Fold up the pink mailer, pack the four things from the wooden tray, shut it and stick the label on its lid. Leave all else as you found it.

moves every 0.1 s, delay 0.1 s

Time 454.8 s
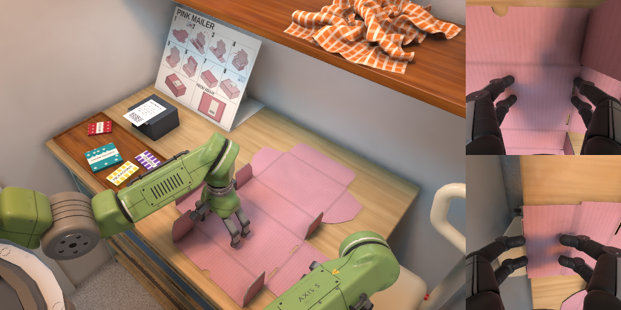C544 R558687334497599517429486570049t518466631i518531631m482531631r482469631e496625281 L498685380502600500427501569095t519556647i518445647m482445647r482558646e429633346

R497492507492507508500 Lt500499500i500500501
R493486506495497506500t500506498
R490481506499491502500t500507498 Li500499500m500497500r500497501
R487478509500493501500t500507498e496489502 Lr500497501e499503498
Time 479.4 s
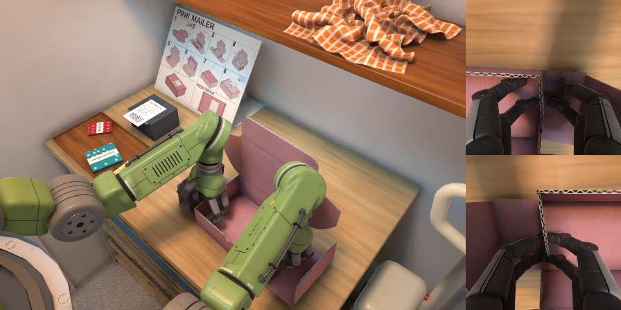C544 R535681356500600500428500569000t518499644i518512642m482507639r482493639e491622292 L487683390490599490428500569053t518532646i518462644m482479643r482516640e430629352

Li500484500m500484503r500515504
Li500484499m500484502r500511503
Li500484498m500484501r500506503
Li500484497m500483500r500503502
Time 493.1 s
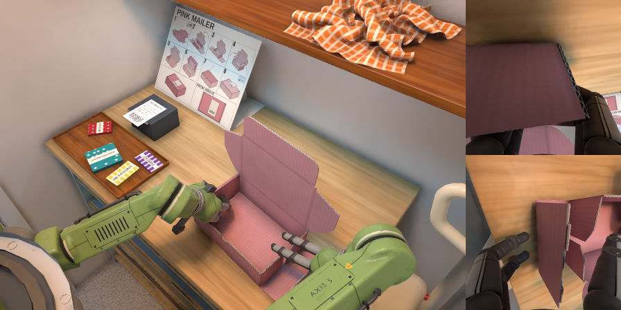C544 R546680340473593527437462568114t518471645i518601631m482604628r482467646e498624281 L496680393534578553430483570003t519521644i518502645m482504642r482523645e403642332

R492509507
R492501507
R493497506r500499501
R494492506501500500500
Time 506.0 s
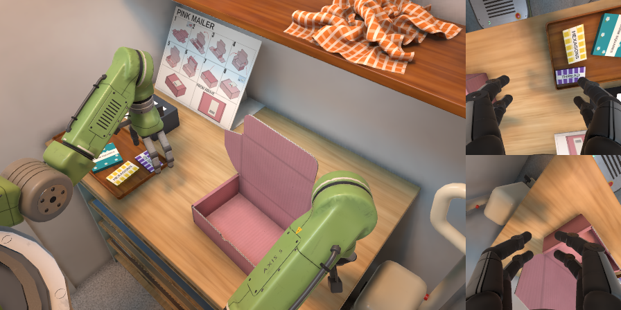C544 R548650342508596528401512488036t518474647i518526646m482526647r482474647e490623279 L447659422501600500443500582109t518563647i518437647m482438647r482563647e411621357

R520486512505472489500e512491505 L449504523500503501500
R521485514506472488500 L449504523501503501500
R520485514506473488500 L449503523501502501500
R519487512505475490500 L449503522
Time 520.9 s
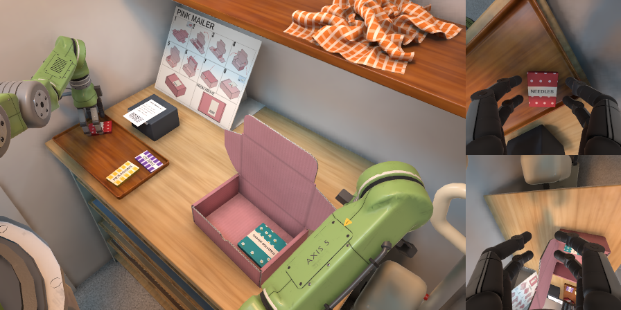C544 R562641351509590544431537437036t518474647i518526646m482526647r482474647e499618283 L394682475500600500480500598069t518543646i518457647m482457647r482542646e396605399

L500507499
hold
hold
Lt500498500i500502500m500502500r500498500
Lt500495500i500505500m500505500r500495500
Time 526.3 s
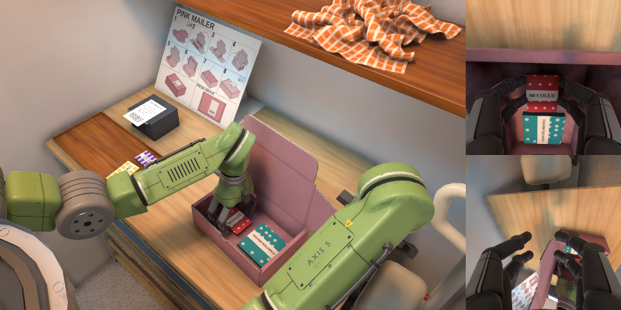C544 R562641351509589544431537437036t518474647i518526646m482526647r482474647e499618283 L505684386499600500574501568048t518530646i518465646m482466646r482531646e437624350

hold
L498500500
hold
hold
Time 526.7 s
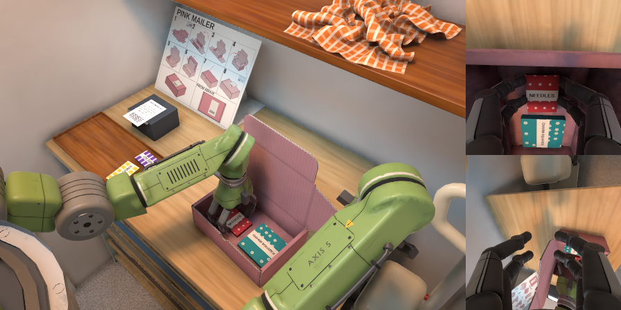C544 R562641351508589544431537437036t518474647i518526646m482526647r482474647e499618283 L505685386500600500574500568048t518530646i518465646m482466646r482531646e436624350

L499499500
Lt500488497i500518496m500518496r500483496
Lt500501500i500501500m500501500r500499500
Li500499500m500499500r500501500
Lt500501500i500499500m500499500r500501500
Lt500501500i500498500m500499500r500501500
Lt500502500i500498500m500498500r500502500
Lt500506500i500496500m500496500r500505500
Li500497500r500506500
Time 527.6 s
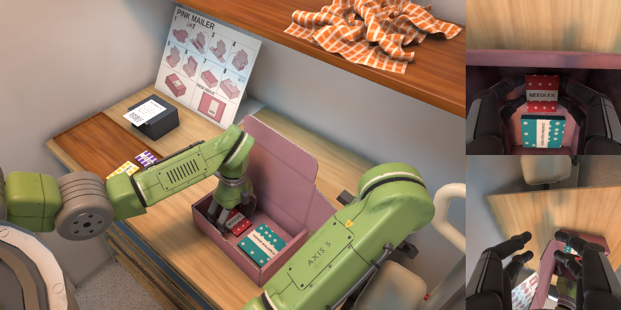C544 R562641351508589544431537437036t518474647i518526646m482526647r482474647e499618283 L505685386500600500574500568055t518534646i518462646m482463646r482534646e436624350

Li500499500m500499500r500504500
Li500501500
L499488500
L499468500
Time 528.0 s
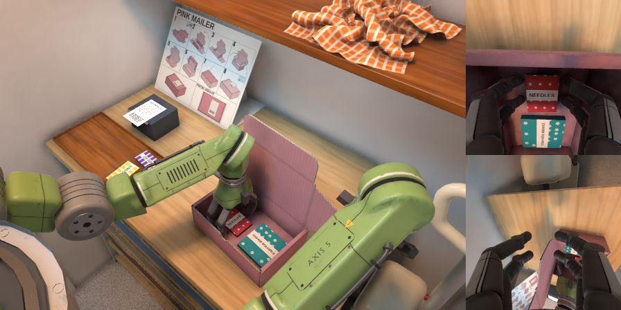C544 R562641351508589544431537437036t518474647i518526646m482526647r482474647e499618283 L505684386500600500574500568062t518539646i518460646m482461646r482538646e436624350

L499465499
L499481499
hold
hold
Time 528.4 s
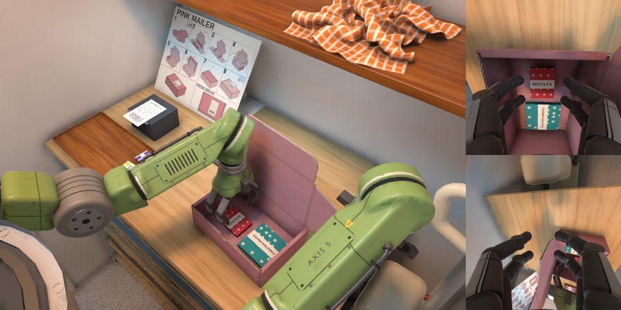C544 R562641351508589544431537437036t518474647i518526646m482526647r482474647e499618283 L505674386500600500574500568061t518539646i518461646m482461646r482538646e437621350

hold
hold
hold
hold
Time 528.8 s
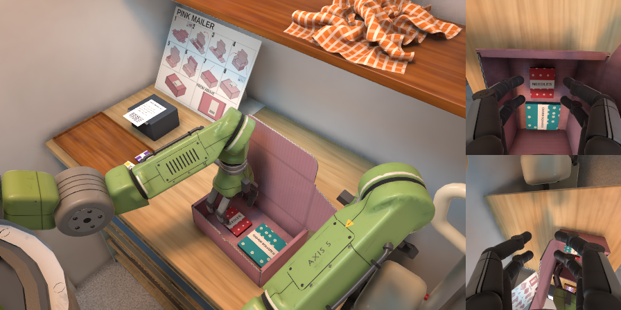C544 R562641351508589544431537437036t518474647i518526646m482526647r482474647e499618283 L505674386500600500574500568061t518539646i518461646m482461646r482538646e437621350

L499499499
hold
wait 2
L495477499t500502500i500498500m500499500r500502500
L490457501500498500500
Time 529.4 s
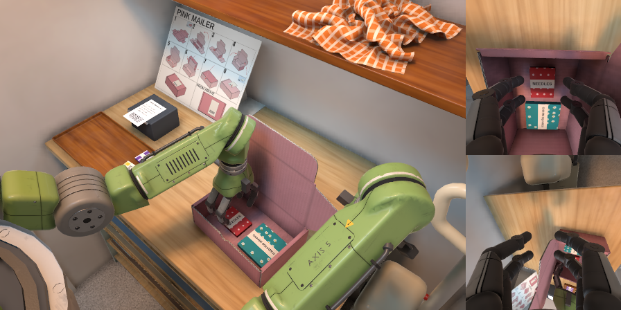C544 R562641351508589544431537437036t518474647i518526646m482526647r482474647e499618283 L504670386500600500574500568062t518539646i518461646m482461646r482539646e437620350

L480462513500488500500
L469478525500477500500
L461490534499471500500
L459497537499469501500
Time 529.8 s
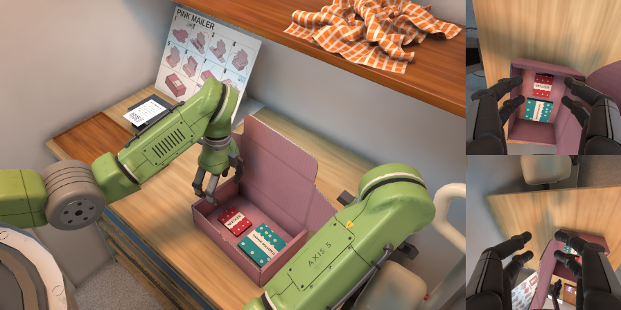C544 R562641351508589544431537437036t518474647i518526646m482526647r482474647e499618283 L493659395501600500552499586065t518540646i518459646m482460646r482540646e431618353

L458500536500468501500
L457500534500468501500
L454501528500465501500
L451501524501461501500
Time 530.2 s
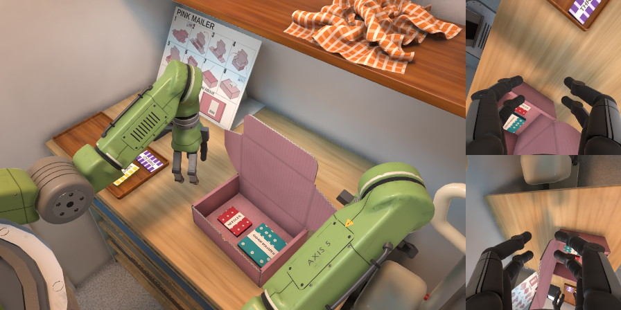C544 R562641351508589544431537437036t518474647i518526646m482526647r482474647e499618283 L475659409500600500505500600065t518540646i518459646m482460646r482540646e423621356

L448503519500458501500
L447503517500458501500
L448503516500459501500
L448503516500460501500
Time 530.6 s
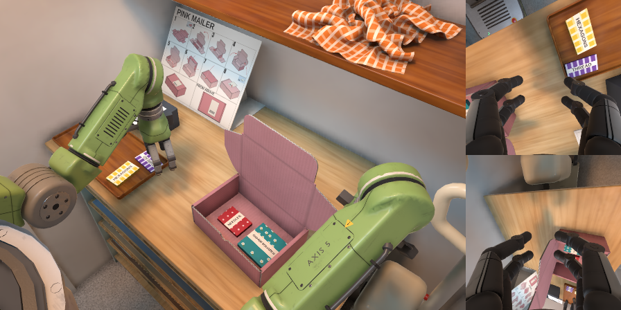C544 R562641351508589544431537437036t518474647i518526646m482526647r482474647e499618283 L452661417500600500446500584065t518540646i518459646m482460646r482540646e414624355

L449503515500467501500
L451503514500476501500
L456502512500487501500
L463502510
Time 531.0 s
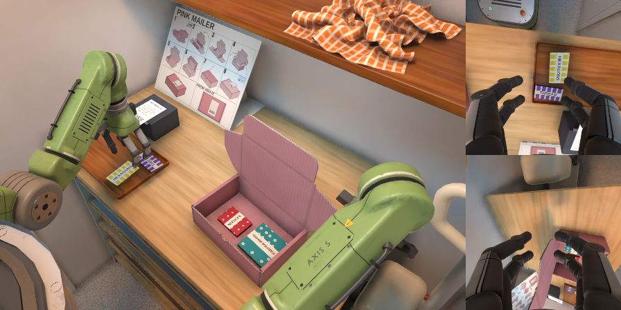C544 R562641351508589544431537437036t518474647i518526646m482526647r482474647e499618283 L431662423500600500419500558065t518540646i518459646m482460646r482540646e407626355

L478501506
L492500502
hold
hold
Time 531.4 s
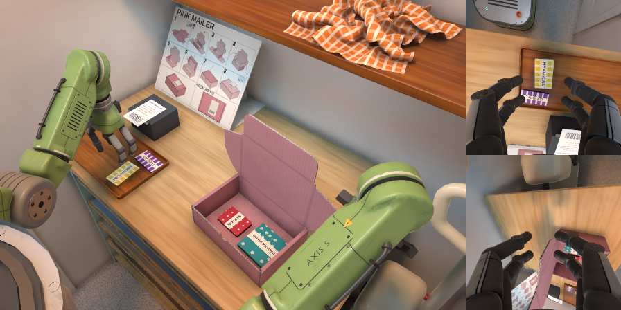C544 R562641351509589544431537437036t518474647i518526646m482526647r482474647e499618283 L426662425500600500419500558065t518540646i518459646m482460646r482540646e406626355

hold
hold
L500499499
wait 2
Re501499501 L499518499e499508497
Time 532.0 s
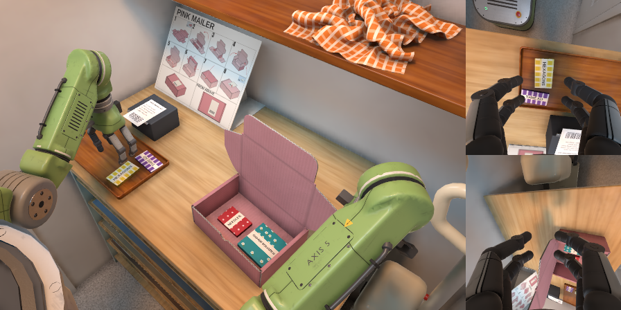C544 R562641351509589544431537437036t518474647i518526646m482526647r482474647e499618283 L426662425499600500419500558065t518540646i518459646m482460646r482540646e406626355

L498535499
L498538499
L499532500
L499526499
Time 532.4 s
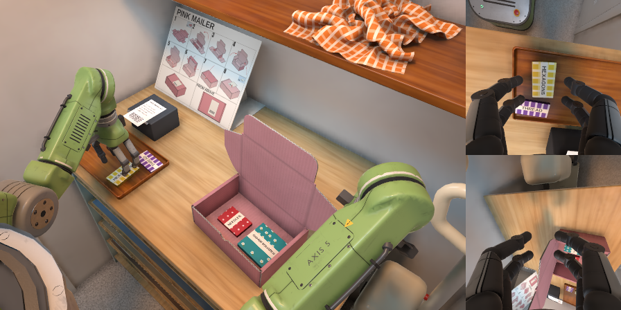C544 R562641351509589544431537437036t518474647i518526646m482526647r482474647e499618283 L425677425499600499419500558065t518540646i518459646m482460646r482540646e405632353

L499519499
L499513498
L500509498
L500505499
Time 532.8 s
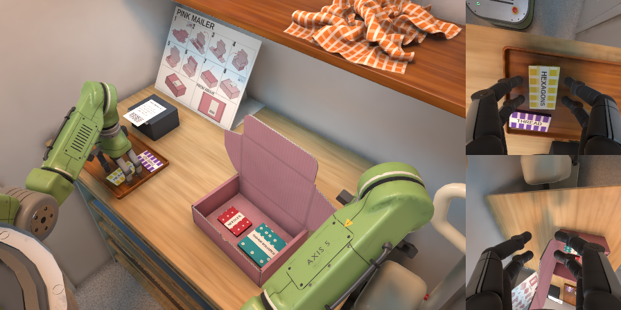C544 R562641351509589544431537437036t518474647i518526646m482526647r482474647e499618283 L425684425499600500419500558065t518540646i518459646m482460646r482540646e405634352

hold
hold
Lt500497500i500503500m500503500r500497500
Lt500495500i500505500m500505500r500495500
hold
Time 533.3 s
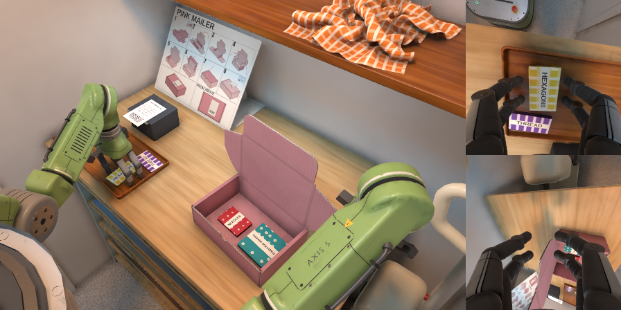C544 R562641351509589544431537437036t518474647i518526646m482526647r482474647e499618283 L426684425500600500419500558060t518538646i518461646m482461646r482539646e405634352

Lt500495500i500505500m500505500r500495500
Lt500495500i500505500m500505500r500495500
Li500505500
Lt500495500i500505500m500504500r500496500
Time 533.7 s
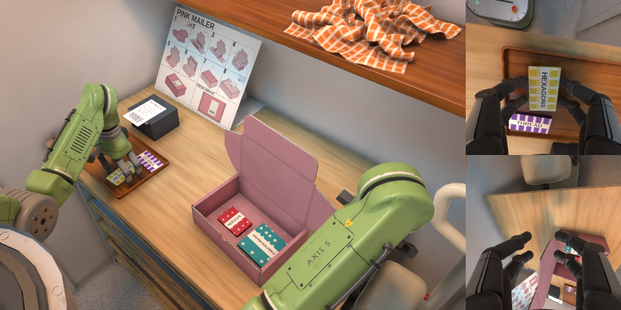C544 R562641351509589544431537437036t518474647i518526646m482526647r482474647e499618283 L426684425500600500419500558049t518532646i518467646m482466646r482534646e405634352

Lt500496500i500504500m500504500r500496500
Lt500501500i500499500m500504500r500496500
Lt500501500m500499500r500496500
Lt500499500i500501500m500501500r500499500
Lt500489498i500514498m500514498r500487498
Lt500480495i500527493m500526493r500475493
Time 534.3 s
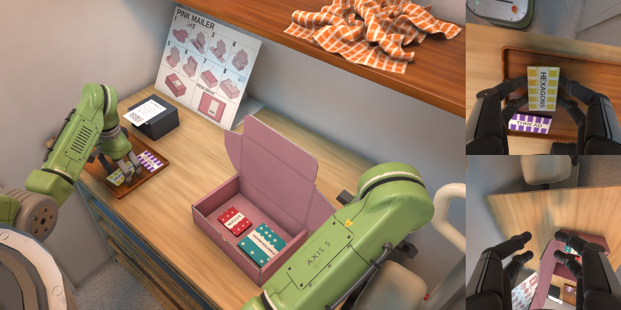C544 R562641351509589544431537437036t518474647i518526646m482526647r482474647e499618283 L425684425500600500419500558048t518531647i518467646m482467646r482531646e405634352

Lt500476492i500534488m500534488r500467488
hold
hold
L499485500
L501470499
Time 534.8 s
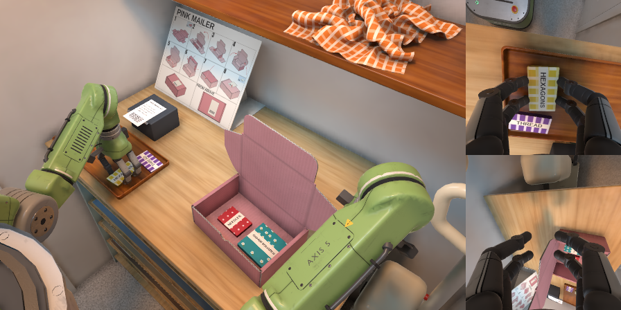C544 R562641351509589544431537437036t518474647i518526646m482526647r482474647e499618283 L425684424499600499419500558043t518528646i518469646m482469646r482528646e405634352

L513463495500501500500
L526463491500503500500
L539471487500504500500
L548482484499505500500e515487504
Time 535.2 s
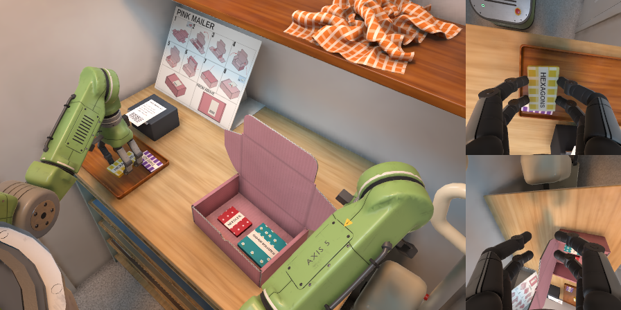C544 R562641351509590544431537437036t518474647i518526646m482526647r482474647e499618283 L433669423499600501420499560043t518528646i518469646m482469646r482528646e408629354

Re501502500 L552488484499505500500e517486503
L552488484500505499500
L551489483500506499500
L551488483500506499500
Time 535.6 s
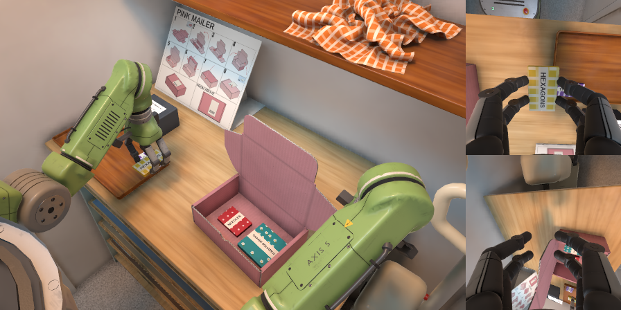C544 R562641351508590544431537437036t518474647i518526646m482526647r482474647e499618283 L455664416499600500425499566043t518528646i518469646m482469646r482528646e416624355

L550489480500505499500
L549490478500504499500
L546493473500503499500
L543495467499502499500
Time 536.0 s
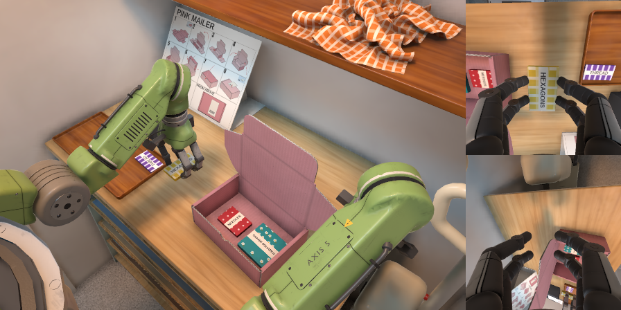C544 R562641351509590544431537437036t518474647i518526646m482526647r482474647e499618283 L477660408499600500430499571043t518528646i518469646m482469646r482528646e426622356

L540498463
L538498461500501499500
L537499460
L537499461500501499500
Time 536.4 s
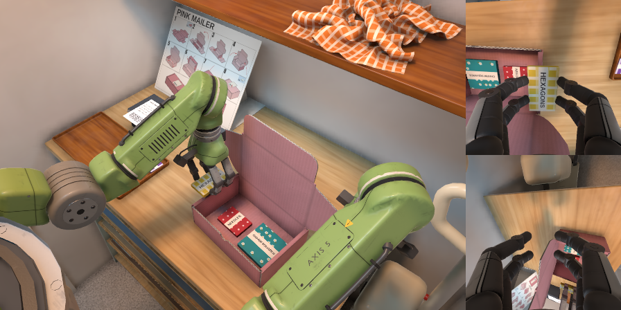C544 R562641351509590544431537437036t518474647i518526646m482526647r482474647e499618283 L495659392499600500431499572043t518528646i518469646m482469646r482528646e435621352

L538499461
L537500461499501499500
L536505462
L533512466500501499500
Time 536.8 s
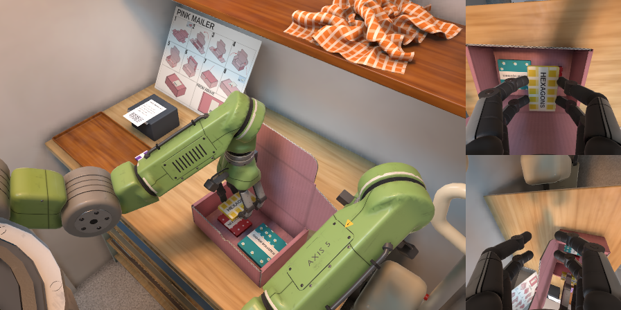C544 R562641351509590544431537437036t518474647i518526646m482526647r482474647e499618283 L512660375499600500432499573043t518528646i518469646m482469646r482528646e445619348

L524527478
L512540490
L504539498
L500530502
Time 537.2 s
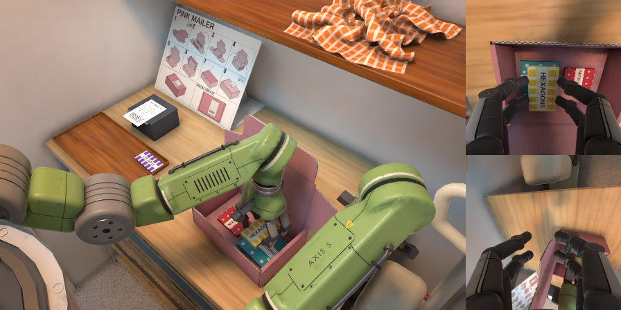C544 R562641351508589544431537437036t518474647i518526646m482526647r482474647e499618283 L521673367498600500433499574043t518528646i518469646m482469646r482528646e449621345

L498521502
L499513502
L499507501
hold
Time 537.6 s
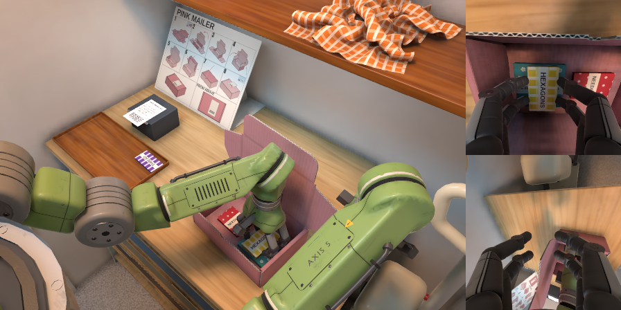C544 R562641351508589544431537437036t518474647i518526646m482526647r482474647e499618283 L522681367499600500432499574043t518528646i518469646m482469646r482528646e448622345

hold
hold
hold
L498499501
L498499501
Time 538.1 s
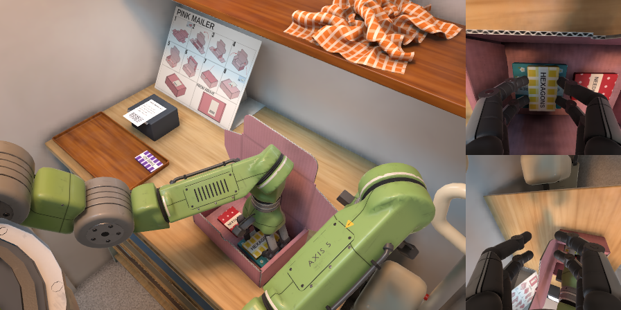C544 R562641351508589544431537437036t518474647i518526646m482526647r482474647e499618283 L522682367500600500433500574043t518528646i518469646m482469646r482528646e448622345

L498499501
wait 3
Lt500489497i500517496m500517496r500484496
Lt500501500i500501500m500501500r500499500
Li500499500m500499500r500501500
Lt500501500i500499500m500499500r500501500
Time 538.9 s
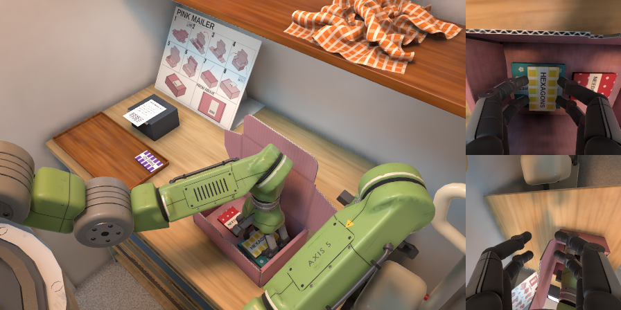C544 R562641351508589544431537437036t518474647i518526646m482526647r482474647e499618283 L522681368500600500432500574047t518531646i518467646m482467646r482531646e448622345

Lt500501500i500499500m500499500r500501500
Lt500502500i500498500m500498500r500502500
Lt500502500i500497500m500497500
Lr500502500
L498491500i500499500m500499500r500501500
L498477500
L499474500t500501500i500501500m500501500r500501500
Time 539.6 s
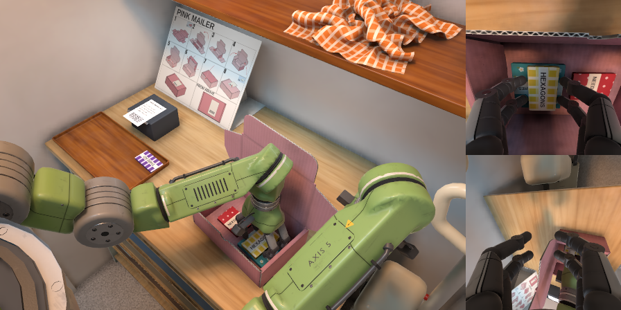C544 R562641351508589544431537437036t518474647i518526646m482526647r482474647e499618283 L521679368500600500432500574052t518533646i518465646m482465646r482533646e448622345

L499486500
Lt500501500
L499499500r500501500
hold
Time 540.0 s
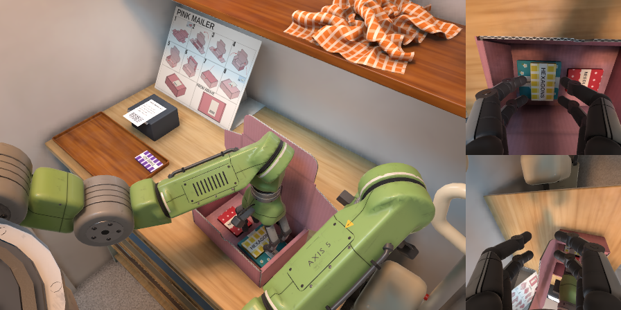C544 R562641351508589544431537437036t518474647i518526646m482526647r482474647e499618283 L521674368500600500432500574052t518534646i518465646m482465646r482534646e448621345

L497487500t500506500i500495500m500495500r500506500
L494465500t500511500i500489500m500489500r500512500
L485458508500504500500t500516500i500484500m500484500r500516500
L472471522500510500500t500517500i500482500m500482500r500518500
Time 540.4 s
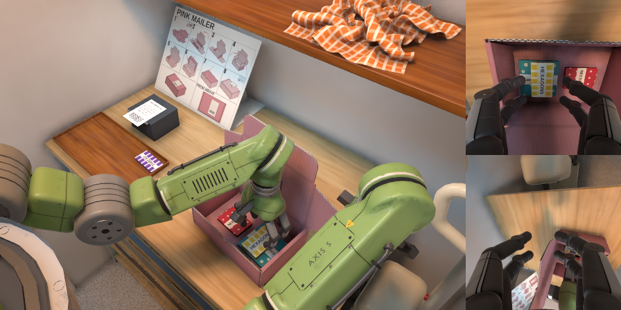C544 R562641351508589544431537437036t518474647i518526646m482526647r482474647e499618283 L520664368500600500433500574067t518542647i518459647m482459646r482542647e447620346

L463486533500515500500t500517500i500482500m500482500r500518500
L460495539500516501500t500517500i500482500m500482500r500518500
L459499541500516501500t500518500i500482500m500482500r500518500
L459500540500517501500t500511500
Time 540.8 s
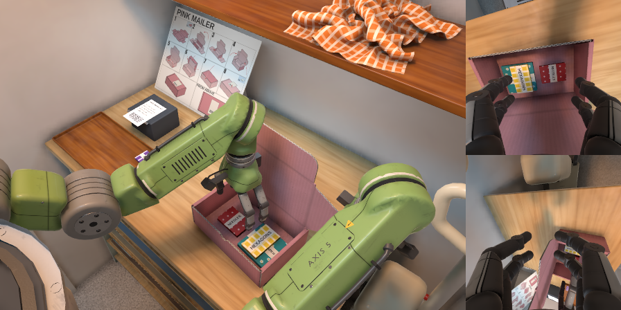C544 R562641351508589544431537437036t518474647i518526646m482526647r482474647e499618283 L505659382501600500450500587113t518565647i518436647m482436647r482564647e437621351

L459499539500517501500t500506500
L459499540500516501500
L459500540500517501500
L459501540501519501500
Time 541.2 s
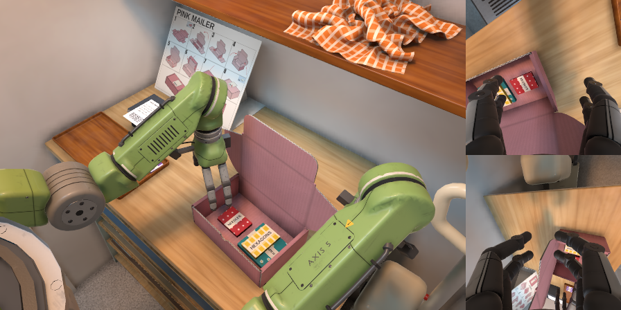C544 R562641351508589544431537437036t518474647i518526646m482526647r482474647e499618283 L488659399500600499473501596126t518574647i518426647m482426647r482574647e429621355

L461501541501524500500
L463502542501532500500
L464502543501539500500
L466503543501543501500
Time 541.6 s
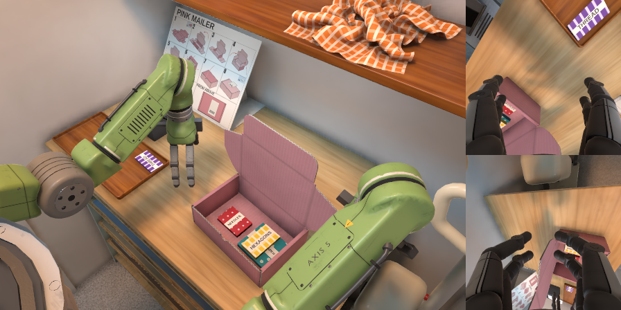C544 R562641351508589544431537437036t518474647i518526646m482526647r482474647e499618283 L471660417500600500515500599126t518574647i518426647m482426647r482574647e423618361

L466503543501542501500
L467503542501537500500
L469502539501527500500
L473502535501512500500
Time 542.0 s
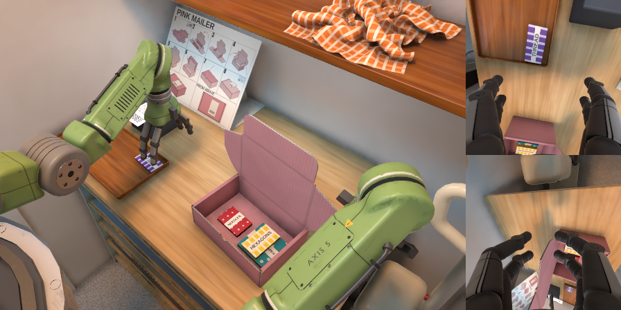C544 R562641351508589544431537437036t518474647i518526646m482526647r482474647e499618283 L457662436500600499567501575126t518574647i518426647m482426647r482574647e420614371

L480501525501503500500
L491500511
hold
hold
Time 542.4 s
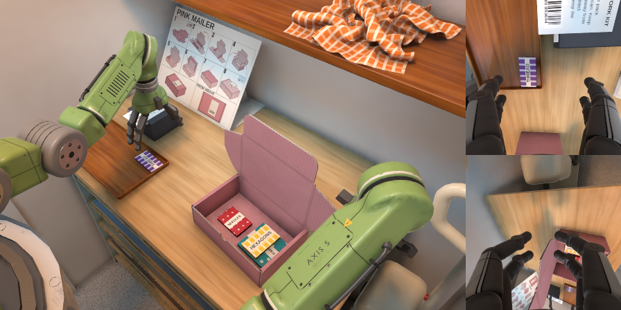C544 R562641351509590544431537437036t518474647i518526646m482526647r482474647e499618283 L450663444500600499571501570126t518574647i518426647m482426647r482574647e419612375

hold
Le499490498
Le499490498
hold
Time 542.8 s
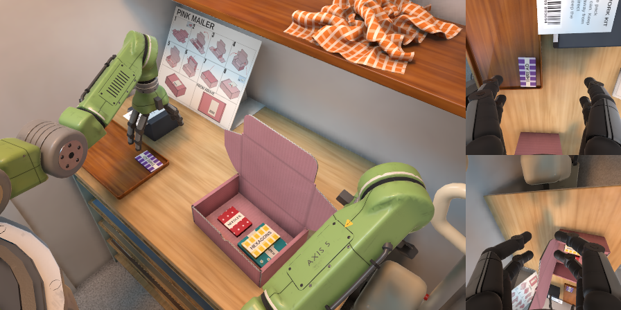C544 R562641351508589544431537437036t518474647i518526646m482526647r482474647e499618283 L451662444500600500571500570126t518574647i518426647m482426647r482574647e419611375

L500502500
L505514506
L511527512
L512531513
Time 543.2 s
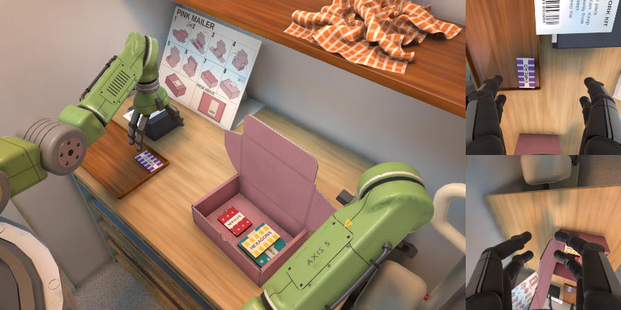C544 R562641351509589544431537437036t518474647i518526646m482526647r482474647e499618283 L452667446500600500571501570126t518574647i518426647m482426647r482574647e420611378

L509528510
L504523505
L501517500
L499512498
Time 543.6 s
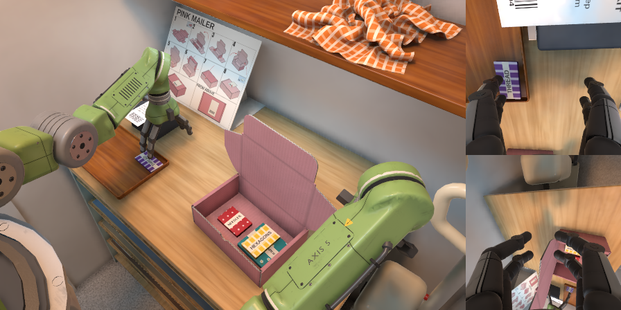C544 R562641351508590544431537437036t518474647i518526646m482526647r482474647e499618283 L455679450499600499571501570126t518574647i518426647m482426647r482574647e422612381

L499509499
L499507500
L499505499
L497503497
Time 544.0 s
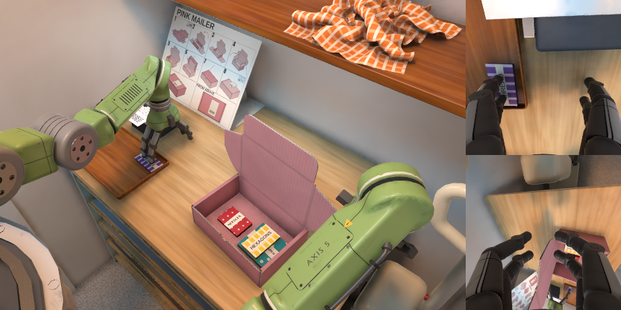C544 R562641351509589544431537437036t518474647i518526646m482526647r482474647e499618283 L455683450500600500571500570126t518574647i518426647m482426647r482574647e422613381

L493501494
L491500492
L491501492
L491501493
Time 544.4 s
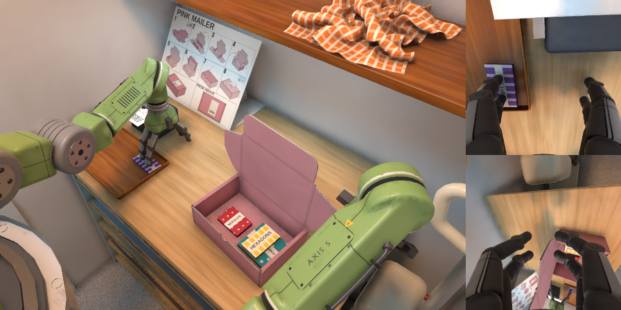C544 R562641351508589544431537437036t518474647i518526646m482526647r482474647e499618283 L453683448500600500571500570126t518574647i518426647m482426647r482574647e420615378

L492499494i500499500
L494493495m500499500
L497487498
L499489499
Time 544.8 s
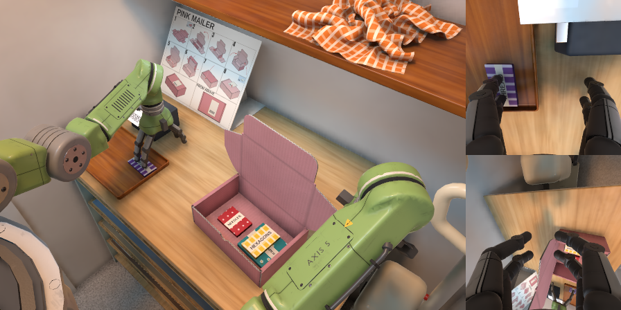C544 R562641351508590544431537437036t518474647i518526646m482526647r482474647e499618283 L450681446500600500571500570126t518574647i518425647m482426647r482574647e419616376

Li500501500m500501500
hold
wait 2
L500499499
L501499498
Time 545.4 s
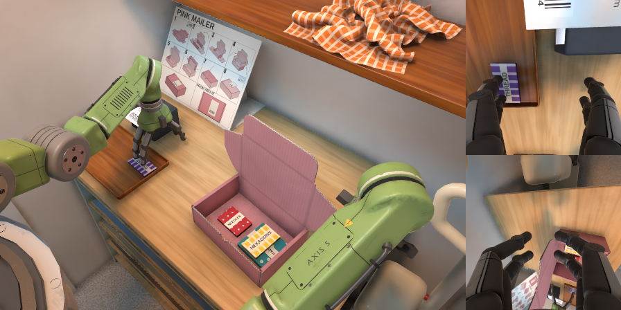C544 R562641351509590544431537437036t518474647i518526646m482526647r482474647e499618283 L450679446500600500571500570126t518574647i518426647m482426647r482574647e419616376

hold
hold
hold
L499490499t500494500i500505500m500506500r500495500
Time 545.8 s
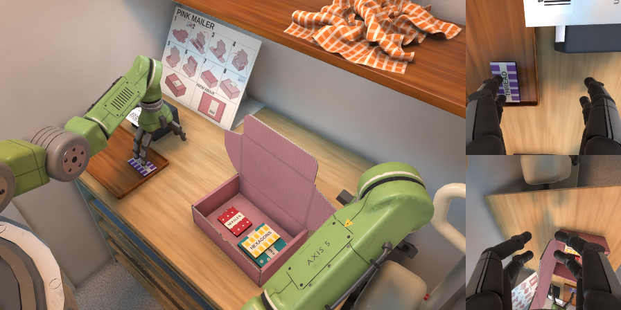C544 R562641351509589544431537437036t518474647i518526646m482526647r482474647e499618283 L451679446500600500571500570126t518574647i518426647m482426647r482574647e419616376

L498481497t500489500i500511500m500511500r500489500
L493482492t500489500i500511500m500512500r500489500
L488489488t500491499i500511499m500511499r500490499
L485494485t500494500i500511500m500511500r500490500
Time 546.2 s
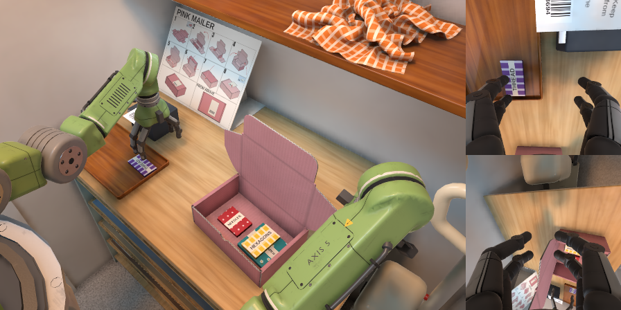C544 R562641351508590544431537437036t518474647i518526646m482526647r482474647e499618283 L448673443500600500571500570106t518561647i518439647m482440647r482561647e417616372

L484496484t500495500i500511500m500511500r500489500
L484497484t500494500i500512500m500512500r500488500
L484498484t500493500i500511500m500512500r500489500
L484498484t500492500i500511500m500510500r500489500
